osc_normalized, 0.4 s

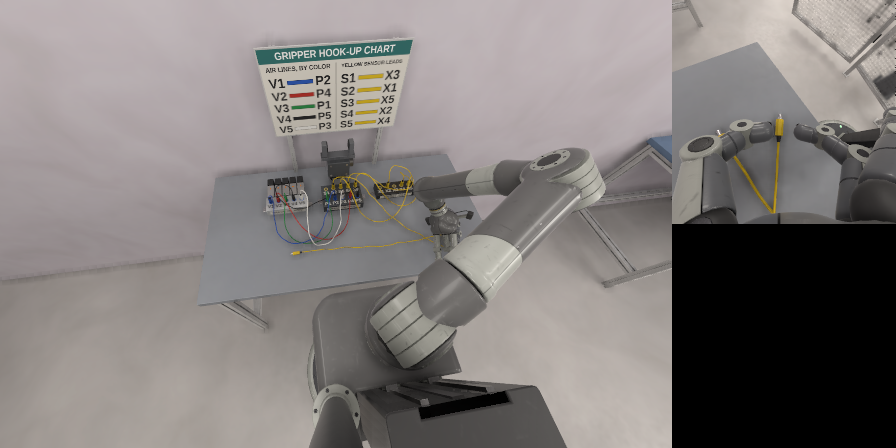R 352 -383 903, -50 -47 -73, -78 61 14, 24, tips 0 -25 158, 30 125 157, 0 22 160, -30 125 157. Base. Camera 7 146 1763, 51 -8 -86, -15 -99 0

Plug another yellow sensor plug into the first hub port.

[-0.006, 0.000, -0.044, 0.000, 0.000, 0.000, 0.69, 0.000, 0.000, 0.000, 0.000, 0.000, 0.000, 0.000, 0.000, 0.000, 0.000, 0.000, 0.000, 0.000, 0.000, 0.000]
